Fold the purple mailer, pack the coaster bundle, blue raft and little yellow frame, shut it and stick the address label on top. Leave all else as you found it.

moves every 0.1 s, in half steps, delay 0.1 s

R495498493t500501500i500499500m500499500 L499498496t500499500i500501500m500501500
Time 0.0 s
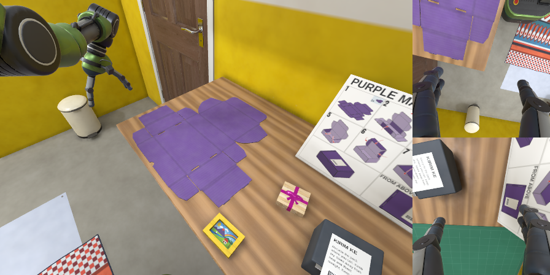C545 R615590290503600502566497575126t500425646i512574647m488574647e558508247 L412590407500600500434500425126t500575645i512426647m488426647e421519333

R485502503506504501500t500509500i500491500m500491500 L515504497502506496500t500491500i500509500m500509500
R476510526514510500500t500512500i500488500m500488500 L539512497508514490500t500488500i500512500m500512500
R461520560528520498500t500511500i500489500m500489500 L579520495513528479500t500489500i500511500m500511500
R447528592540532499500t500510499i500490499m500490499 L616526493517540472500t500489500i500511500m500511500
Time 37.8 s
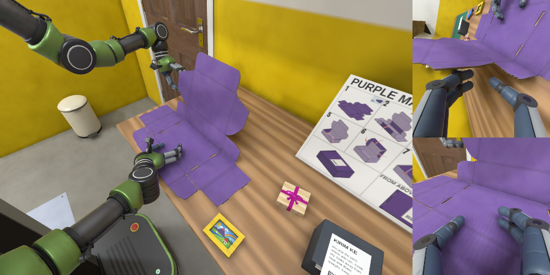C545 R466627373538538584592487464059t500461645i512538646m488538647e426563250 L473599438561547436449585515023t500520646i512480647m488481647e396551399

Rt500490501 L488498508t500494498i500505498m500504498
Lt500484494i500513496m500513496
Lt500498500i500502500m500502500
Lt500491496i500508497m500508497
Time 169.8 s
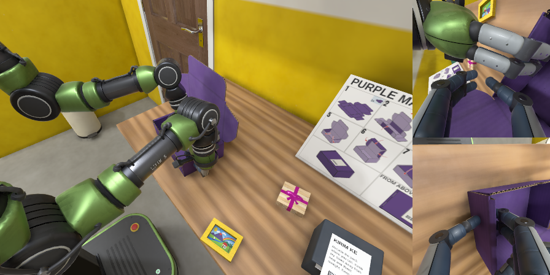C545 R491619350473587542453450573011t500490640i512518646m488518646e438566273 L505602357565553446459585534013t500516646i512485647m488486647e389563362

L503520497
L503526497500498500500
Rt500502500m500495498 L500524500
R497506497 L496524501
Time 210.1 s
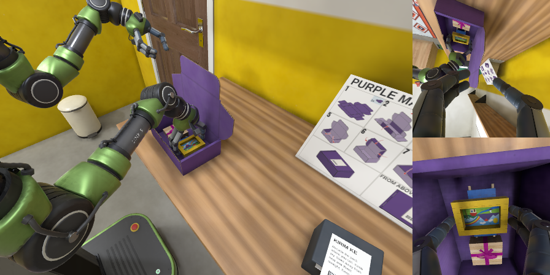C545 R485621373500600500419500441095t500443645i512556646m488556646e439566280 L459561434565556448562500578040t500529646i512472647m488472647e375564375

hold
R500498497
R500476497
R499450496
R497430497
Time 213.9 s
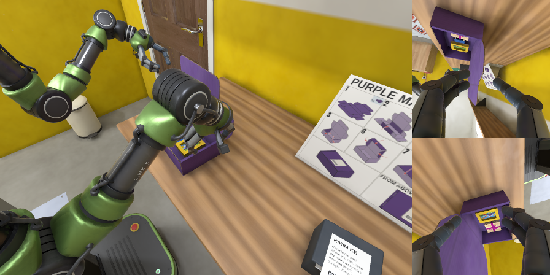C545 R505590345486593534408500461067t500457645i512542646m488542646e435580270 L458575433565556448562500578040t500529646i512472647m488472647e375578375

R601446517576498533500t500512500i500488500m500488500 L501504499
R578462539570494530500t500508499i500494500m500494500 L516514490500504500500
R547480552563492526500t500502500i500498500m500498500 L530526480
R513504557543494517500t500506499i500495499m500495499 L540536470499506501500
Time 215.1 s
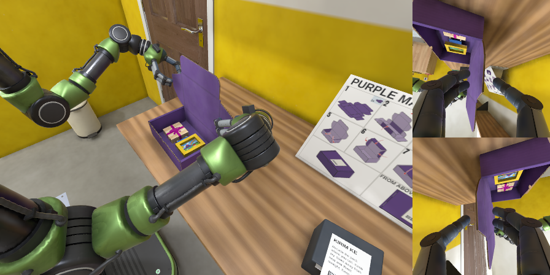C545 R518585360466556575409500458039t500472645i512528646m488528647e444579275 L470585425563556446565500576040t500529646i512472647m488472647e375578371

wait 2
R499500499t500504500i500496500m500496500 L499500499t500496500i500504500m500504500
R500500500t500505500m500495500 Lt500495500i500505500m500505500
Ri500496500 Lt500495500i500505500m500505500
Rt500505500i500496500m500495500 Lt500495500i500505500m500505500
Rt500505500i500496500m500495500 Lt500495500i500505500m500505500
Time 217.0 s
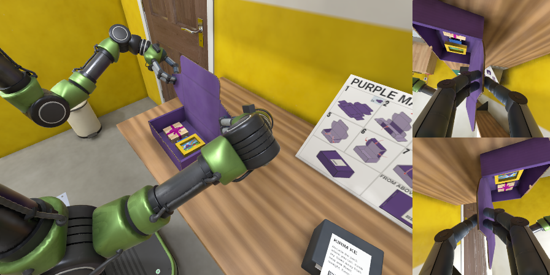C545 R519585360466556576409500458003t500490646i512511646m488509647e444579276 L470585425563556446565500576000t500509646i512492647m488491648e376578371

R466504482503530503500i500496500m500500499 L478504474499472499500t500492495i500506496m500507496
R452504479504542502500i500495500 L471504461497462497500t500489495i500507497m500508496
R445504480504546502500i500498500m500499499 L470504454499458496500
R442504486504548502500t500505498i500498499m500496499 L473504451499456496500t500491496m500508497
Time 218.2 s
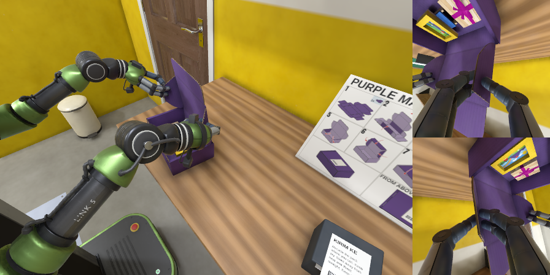C545 R499587359523552583404500527000t500489645i512504645m488505645e418575248 L464587408585552497504501600001t500509644i512489648m488495646e346576342

R485504519i500494497m500497499 L509506480i500512494m500502499
Ri500490496m500499500
Li500514494
hold
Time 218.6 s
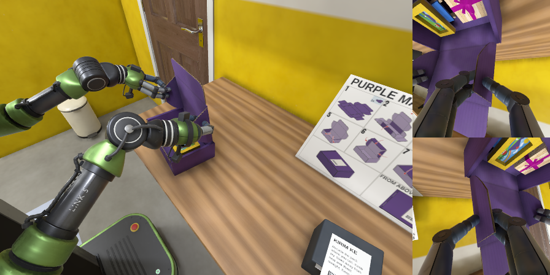C545 R497587361534549580408500538000t500489645i512508646m488504645e424575245 L465587406587550506492500600002t500510645i512489648m488495645e341575344

hold
R491506505500514500500i500488494 L499506493
R487506507500528500500 L495506491500502500500
R481508509503540500500 L489510488500502497500m500501500
R479512509504544499500 L485514484502500496500
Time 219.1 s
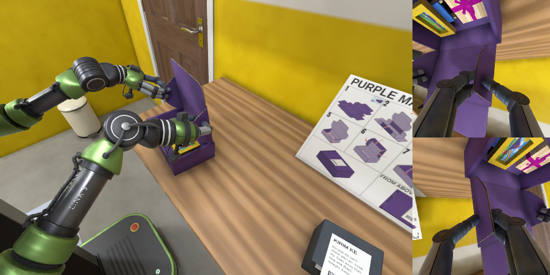C545 R497587361538549578410500544000t500489645i512507646m488504646e426575245 L464587406587550507492500600001t500511645i512489648m488495645e340575344

R474518505507534496500 L479524478502498493500
R472524499510518493500 L474534475502496490500i500514493
R473532492512504492500 L471544472500496486500
R475540488513494490500 L470550471500496483500
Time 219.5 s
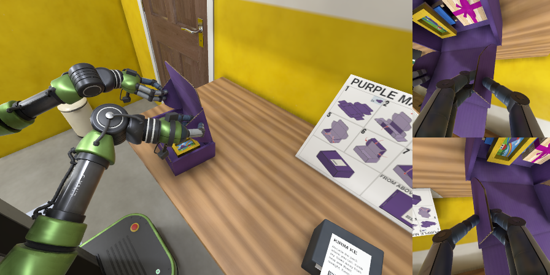C545 R494588361555545570421500561000t500489645i512507646m488504646e432576247 L461589404588546509490500600001t500510645i512489648m488495646e335573342

R476544487514490489500 L471556472502496482500
R478548485514490489500t500509497i500488494m500499500 L474558475502496482500
R476550487516490488500 L476560478502498482500
R478550488516492490500 L479558481502500482500t500491497i500515492
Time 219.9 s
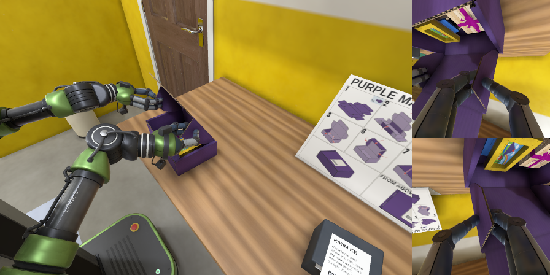C545 R491593358555536575419500559000t500490644i512507646m488504646e433574240 L456595401592536513487500599000t500509644i512489648m488494646e327569340

R483540491510494493500 L486546483502500487500
R489526497506496497500
L499516493
L500510494500502500500
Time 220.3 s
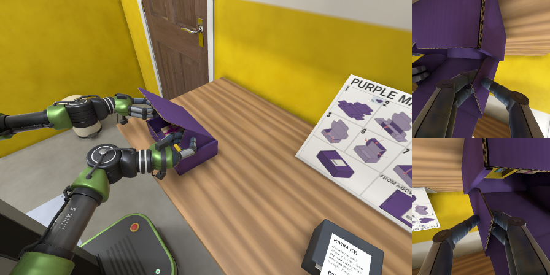C545 R488599356554527580417500556000t500490644i512507646m488505646e433572235 L454602399595528514486500599000t500509644i512490648m488494646e324568339

L502508496
hold
Rt500508498i500487493
R497504503t500504499i500494497m500499500 L500506497t500496499i500508497m500501500
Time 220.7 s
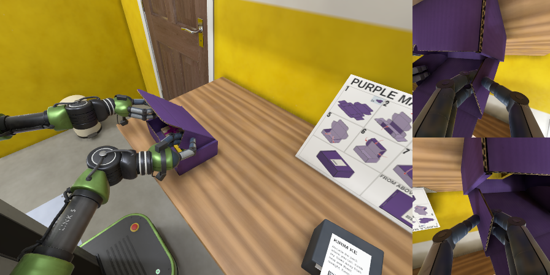C545 R488599356554527580417500556000t500490644i512507646m488505646e433572235 L454602398595527514486500599000t500509644i512490648m488494646e324567339

R497502500500500500500t500500499i500500501m500499500 L499502496t500501500i500501500m500501500
R490500493t500499500i500502500m500502500 L489500491t500502500i500498500m500498500
R476498481t500498500i500503500m500503500 L472498482t500503500i500497500m500497500
R463496469t500497500i500504500m500505500 L457496475500500500500t500503500i500496500m500495500
R456494459t500492500i500509500m500512500 L446492472t500507500i500492499m500490500
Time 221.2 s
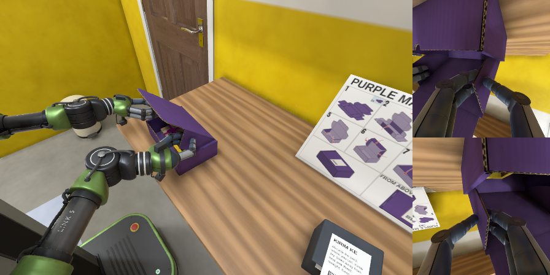C545 R487599355554526580417500556003t500487645i512508646m488506646e434571234 L452601398595528513486500599004t500512645i512488648m488493646e322567339

R454492455t500486500i500513500m500515500 L443490472t500514500i500489499m500486500
R457490452t500486500i500511500 L441490476t500511500
R466492461t500493500 L452492482t500506500i500495499
R478494474t500501500m500504500 L469496488
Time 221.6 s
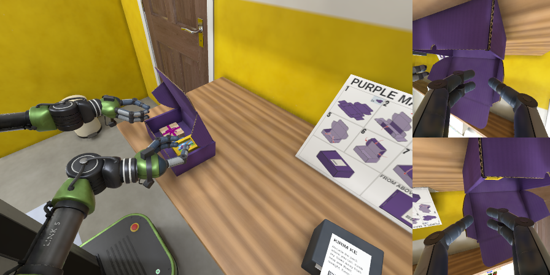C545 R480597348554526580417500556027t500475645i512519646m488519646e441568227 L443600394595528513486500599026t500523645i512479647m488481646e314561336

hold
Ri500501500
R496502498 Lm500499500
hold
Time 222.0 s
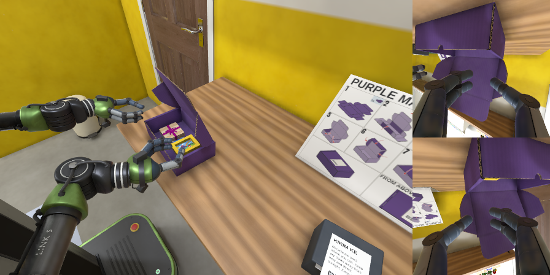C545 R478596345554527580417500556030t500476645i512523646m488523646e444567225 L440599393595527513486500599030t500524645i512477646m488478646e311558334

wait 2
R494502497 L497506497
R493502498
hold
R493502498
hold
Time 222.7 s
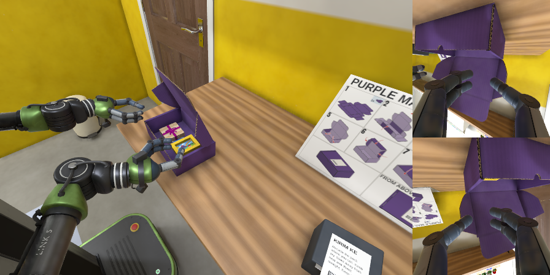C545 R478596345554527580417500556030t500476645i512523646m488523646e444567225 L440599393595527513486500599030t500524645i512477646m488477646e312558334

hold
hold
R512488492496496501500 L498490510498500504500
R527474488493490504500 L502476526498502507500
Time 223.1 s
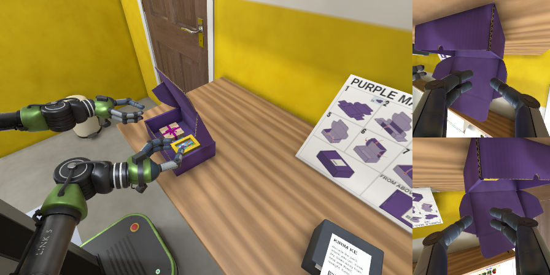C545 R477596345554527580417500556030t500476645i512523646m488523646e445567225 L440599393595528513486500599030t500524645i512477646m488477646e312558334

R539462483489486505500 L506460538498502510500
R544460483487482507500 L509456544500502511500
R543462484487480507500 L512454544501504513500
R546464490486478508500 L517456547500504514500
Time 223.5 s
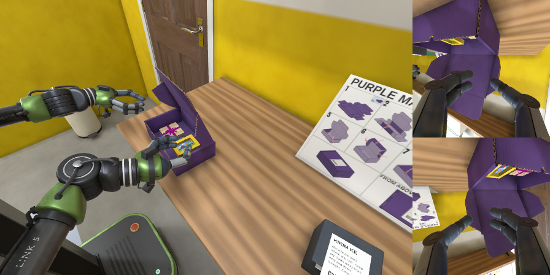C545 R484591343546534582413500549030t500476645i512523646m488523646e433564220 L441593399594533512487501599030t500524645i512477646m488477646e319560325

R545468498481474509500 L526458553498508521500
R545472510483474508500 L537466553497508523500
R540484525489480503500 L546482542498508518500
R533500538 L549504525
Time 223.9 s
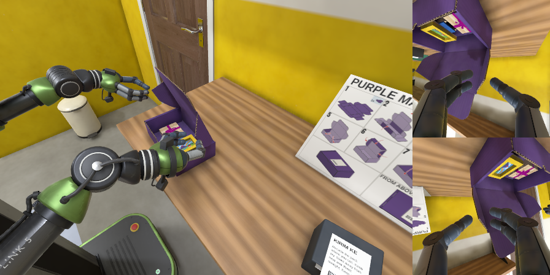C545 R491586343533544583407499537030t500476645i512523646m488523646e412564226 L446586408590543509490500599030t500524645i512477646m488477646e331566324

R520520544 L549520508
R509526541 L544526497
R501522527 L527520494
hold
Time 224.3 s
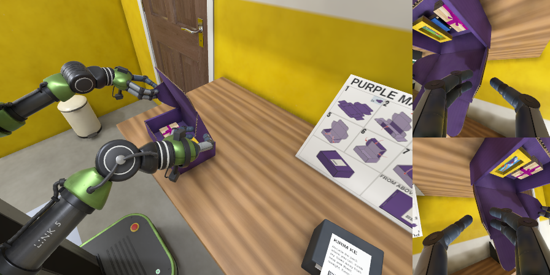C545 R495589350530545584406500534030t500476645i512523646m488523646e412569235 L454589410589546508491500600030t500524645i512477646m488477646e336571333

L503504497
hold
hold
R497502500
hold
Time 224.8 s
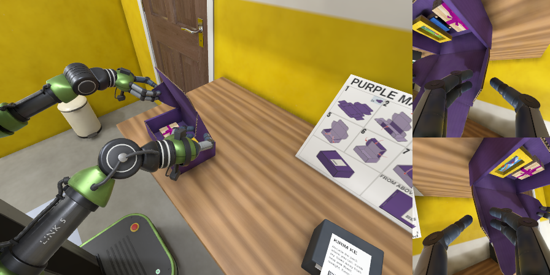C545 R495589351530545584406500534030t500476645i512523646m488523646e414569236 L455590410589546508491500600030t500524645i512477646m488477646e336572334

Rt500504500i500496500m500496500 Lt500496500i500505500m500504500
hold
Rt500504500i500496500m500496500 Lm500504500
Rt500504500i500496500m500496500 Lt500496500i500505500m500504500
Rt500504500i500496500m500496500 Li500505500m500504500
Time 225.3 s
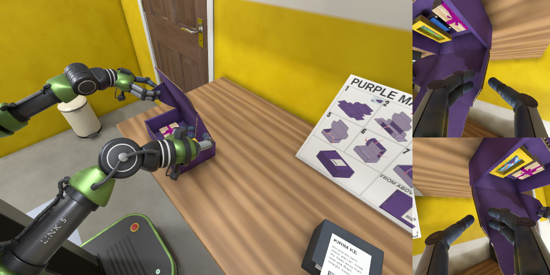C545 R495589351530545584406500534023t500479645i512520646m488520646e414569236 L455590410589546508491500600023t500521645i512481646m488480646e336572334

Rt500504500i500496500m500496500 Lt500497500m500504500
Rt500504500i500496500m500496500 Lt500497501i500505500m500504500
Rt500504500i500496500m500496500 Lt500497501i500505500m500504500
Rt500504500i500496500m500496500 Lt500496500i500505500m500504500
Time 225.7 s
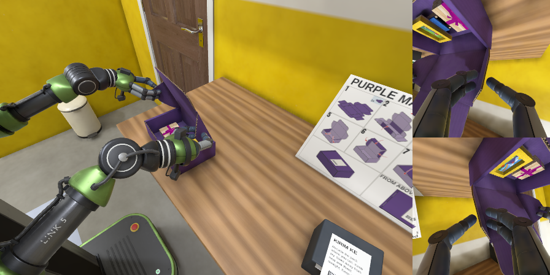C545 R495589351530545584406500534015t500484645i512515646m488515646e414569236 L455590410589546508491500600015t500517645i512486646m488484646e336572334

Rt500504500i500495500m500496500 Lt500495500i500505500m500504500
Rt500504500i500495500m500496500 Lt500495500i500505500m500504500
Rt500504500i500495500m500496500 Lt500495500i500505500m500505500
Rt500504500i500495500m500495500 Lt500495500i500504500m500505500
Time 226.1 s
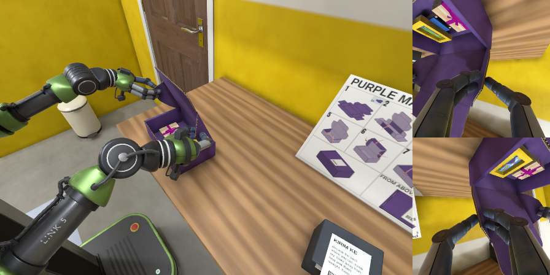C545 R495589351530545584406500534005t500488645i512511646m488511646e414569236 L455590410589546508491500600005t500512645i512492647m488489646e336572334

Rt500499500i500495500m500501500 Lt500499500i500501500m500501500
Rt500503499i500498499m500497499 Lt500494497i500503498m500504498
Rt500508497i500496498m500493497 Lt500490495i500507496m500508496
Rt500513494i500493496m500490496 Lt500488493i500509495m500510495
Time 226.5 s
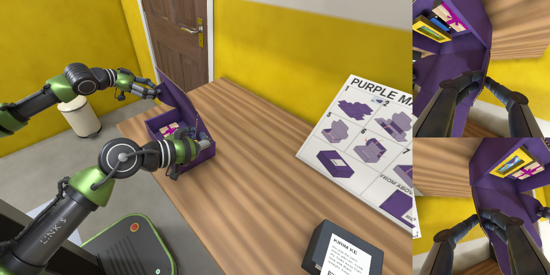C545 R495589351530545584406500534001t500490645i512506646m488511647e414569236 L455590410589546508491500600000t500510645i512495646m488490647e336572334

Rm500490495 Lt500489494i500508496
Ri500492496m500488495 Lt500489495m500510496
hold
Li500508497
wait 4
L497502500
hold
hold
hold
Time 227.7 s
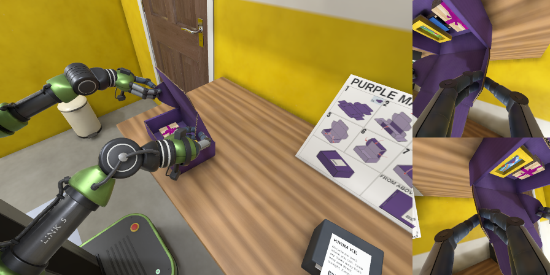C545 R495589351530545584406500534000t500492644i512505645m488510646e414569236 L455590410589546508491500600000t500509645i512496646m488490646e337572334

R490500512500510500500 L507498490500498500500m500511495
R485498528499520501500 L516494482500494500500
R481496541499528501500 L526492472500492500500
R478496543501530501500 L529494467500490500500
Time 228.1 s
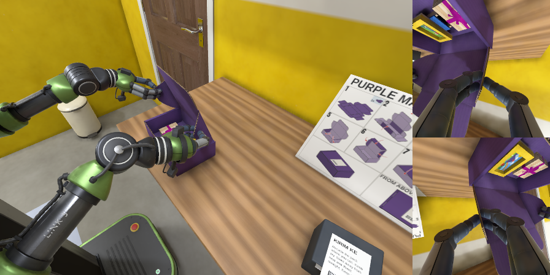C545 R494589353535546582408500540000t500492644i512506646m488508646e418570236 L456589409588546509490500599000t500509645i512495646m488492646e336572336

R474504536503528500500i500491496m500492496 L522502465500492497500i500510495m500507497
R468512525506524497500 L511512462500494494500
R466526508509516495500i500487495m500495498 L494526464502496490500i500514493m500505498
R466536493512508492500 L481538466503498486500
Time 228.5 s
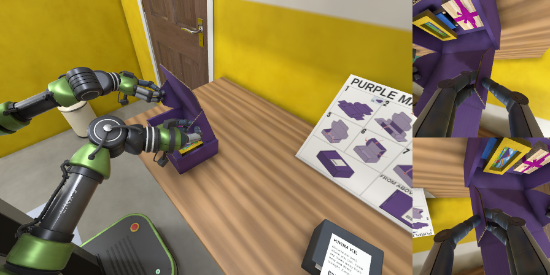C545 R491590359548544576416500553000t500491644i512509647m488505645e429574240 L460590404588545514485500599000t500509645i512491648m488495645e333572342

R468546484514502489500i500485493m500496499 L474546470505498482500
R471554481517498489500 L472554474503500480500m500503499
R475560482517496489500 L474558478503500477500
R478560482517494489500 L476558481503502480500t500490496i500517491
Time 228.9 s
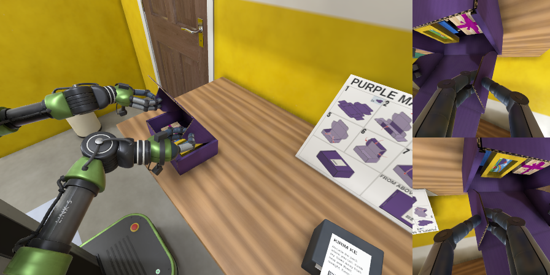C545 R487596356552535578417500556000t500492644i512509648m488506646e433572236 L456596401592535516483500598000t500508644i512491648m488494645e326569341

R485546487 L482546484503502486500
Rt500509497i500484492
R494514500 L497514491500502497500
hold
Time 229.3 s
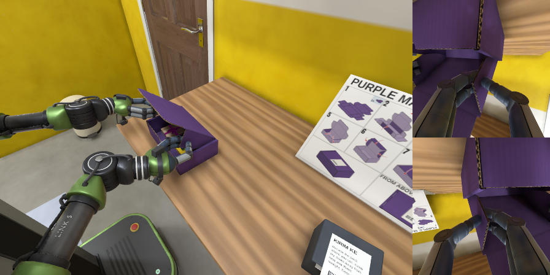C545 R485602354552527581416500554000t500493643i512509648m488506646e435571233 L453601399595527517483500599000t500508644i512491648m488494645e323567340

hold
hold
Rt500513495i500480489m500491496 L497504497t500496499i500509496m500502499
Rt500514494i500479488m500490495 L494502497t500499500i500501500m500501500
L473498489t500502500i500498500m500498500
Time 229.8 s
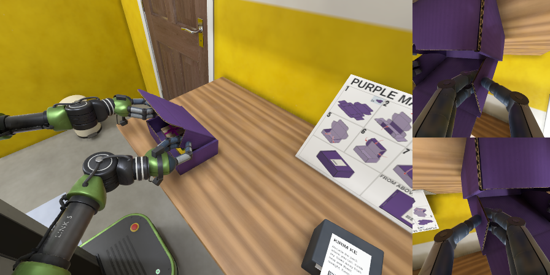C545 R485602354552527581416500554000t500493644i512509648m488506646e435571232 L453602399595527516483500599000t500508644i512491648m488494645e323567340

Ri500478488 L452494479t500503500i500497500m500497500
R496506501 L433490470t500503499i500496499m500496499
L427486470498500504500t500508500i500490499m500491500
L437482480494498514500t500519500i500484499m500483501
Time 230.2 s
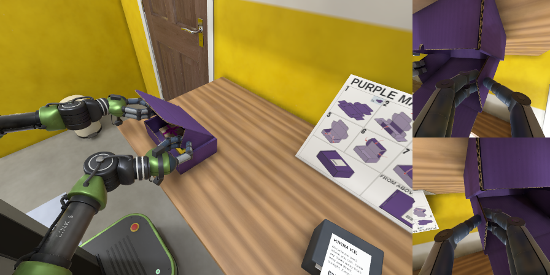C545 R485602354552527581416500554000t500493644i512508647m488506646e435571233 L448600397595528516483500599005t500512644i512488648m488491645e318564338

L452476493489496527500t500527501i500478499m500476501
L470474506486498532500t500528501i500474499m500472501
L483476514484502532500t500527500i500473499m500470500
L494478520484508529500t500517500
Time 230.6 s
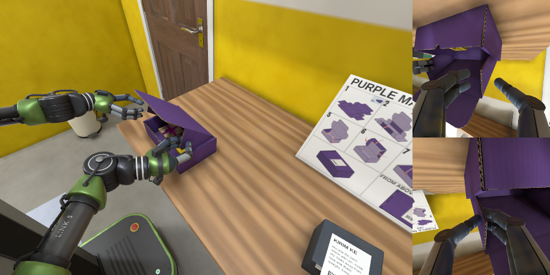C545 R485602354552527581416500554000t500493644i512507647m488507646e435571233 L439597396591539516481502598051t500536645i512468647m488469647e313559333

L504480527481512526500
L515482536477520525500i500495500
L521486546473528523500
L530488563463540522500
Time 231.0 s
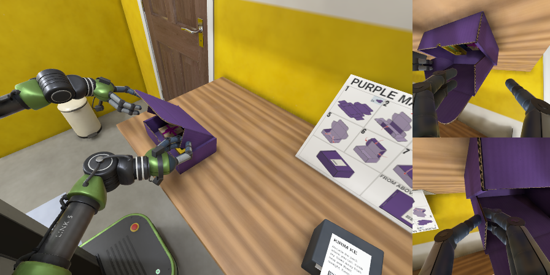C545 R485602354552527581416500554000t500493644i512507647m488507646e435571233 L438594401584554508484510598087t500553645i512449646m488449646e324563325

L538488577454554521500
L553490585446564521500
L572492581441568520500
Rt500513495i500479488m500489495 L592500565440566518500
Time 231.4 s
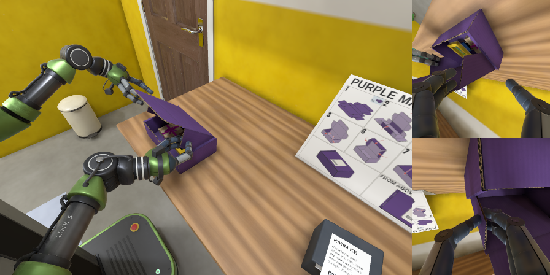C545 R485602354552527581416500554000t500493644i512507647m488507646e435571233 L445593411575561475505533594088t500553645i512448647m488448646e354577338

L609510542440560518500
L618522517442556517500
L622532495446552518500
L617542475449548519500
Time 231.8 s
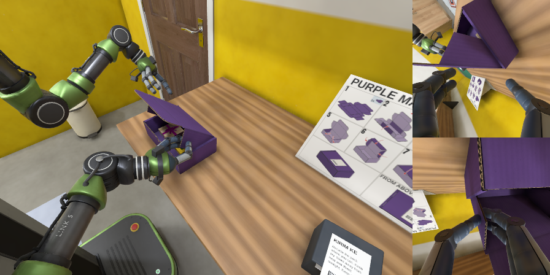C545 R485602354552527581416500554000t500493644i512507647m488507646e435571232 L461594419552551432531563571088t500553645i512448647m488448646e378578374

L610550456453546520500
L595552443457540519500
L575548434464536517500
L551540429474524513500
